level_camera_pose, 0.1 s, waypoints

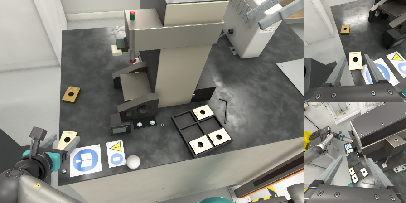R 249 253 406, -77 62 -14, 13 37 92, 80. L -218 588 260, 7 67 74, 100 -1 -9, 57. Camera 623, 6 82 57, 100 -7 0
R562563352423562486513537592080 L446647315507567574600499491057

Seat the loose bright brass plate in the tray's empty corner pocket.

L446648315507567574600499492057
